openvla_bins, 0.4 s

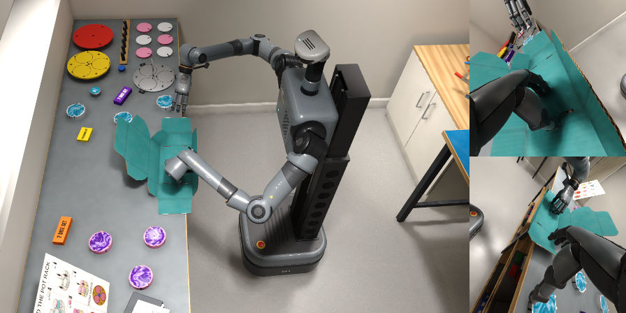R -238 -261 2029, -21 55 81, -13 81 -58, 96, tips 17 -19 119, 30 112 120, 6 114 121, -19 113 118. L -246 84 1874, -7 62 78, 25 77 -59, 59, tips 17 -9 124, 27 -86 124, 6 -83 124, -16 -83 121. Base. Camera 2408, 5 -62 -79

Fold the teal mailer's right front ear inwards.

191 165 154 127 105 126 255 128 128 128 128 128 128 128 128 128 128 128 128 128 128 128 128 128 128 115 129 125 128 128 129 129 128 128 128 128 128 128 128 128 128
